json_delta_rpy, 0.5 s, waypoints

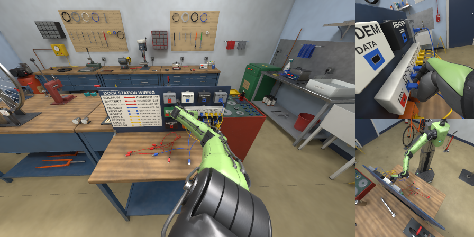R 381 -779 218, 37 -65 -66, -87 -49 0, 5, tips 12 36 122, 15 67 125, 7 45 62, -10 43 56. Base. Head -60 36. Camera 94 -76 724, 41 -70 -58, -86 -50 0

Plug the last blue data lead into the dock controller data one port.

{"arm": {"position": {"x": -0.7, "y": 50.6, "z": 30.0}, "rotation": {"roll": -5.7, "pitch": 4.4, "yaw": 3.8}, "grip": 0.09, "thumb": {"thumb_x": 1.1, "thumb_y": -6.2, "thumb_z": 1.0}, "index": {"index_x": 0.1, "index_y": -0.4, "index_z": -0.2}, "middle": {"middle_x": 0.0, "middle_y": -1.0, "middle_z": 4.0}, "ring": {"ring_x": 0.0, "ring_y": -1.0, "ring_z": 4.0}}, "base": {"forward": -0.5, "left": 0.0, "turn_left": -0.1}, "head": {"pan": 0.4, "tilt": 0.0}}
